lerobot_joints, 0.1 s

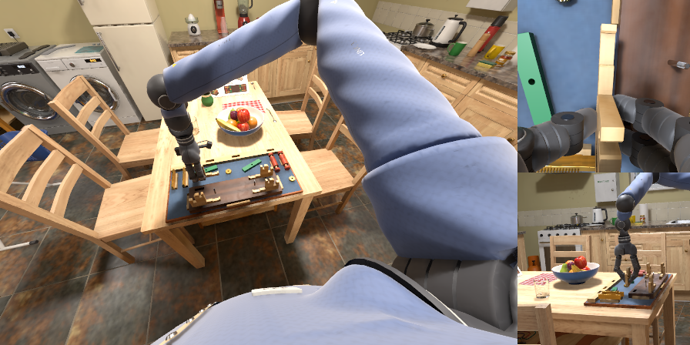R joints 107 9 -112 104 -67 14 5, 662 107 100, -4 0 -100, -100 0 4, 6, tips 0 -15 176, 15 13 178, -15 14 178. Torso joints 609. Base. Camera 132 -22 671, 63 -16 -76, -25 -97 0
{"j1.pos": 107.0, "j2.pos": 9.1, "j3.pos": -112.3, "j4.pos": 104.4, "j5.pos": -67.0, "j6.pos": 13.7, "j7.pos": 4.5, "grip.pos": 4, "thumb_x.pos": 0.0, "thumb_y.pos": -15.1, "thumb_z.pos": 175.9, "index_x.pos": 15.2, "index_y.pos": 13.5, "index_z.pos": 177.8, "middle_x.pos": -15.2, "middle_y.pos": 13.8, "middle_z.pos": 177.7, "t1.pos": 608.6, "forward.pos": 0.0, "left.pos": 0.0, "turn_left.pos": 0.0}

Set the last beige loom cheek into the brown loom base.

{"j1.pos": 106.0, "j2.pos": 8.3, "j3.pos": -111.4, "j4.pos": 106.7, "j5.pos": -67.3, "j6.pos": 13.0, "j7.pos": 7.6, "grip.pos": 0, "thumb_x.pos": 0.0, "thumb_y.pos": 3.3, "thumb_z.pos": 167.2, "index_x.pos": 15.2, "index_y.pos": -0.6, "index_z.pos": 171.6, "middle_x.pos": -15.2, "middle_y.pos": -0.3, "middle_z.pos": 171.7, "t1.pos": 608.5, "forward.pos": 0.0, "left.pos": 0.0, "turn_left.pos": 0.0}
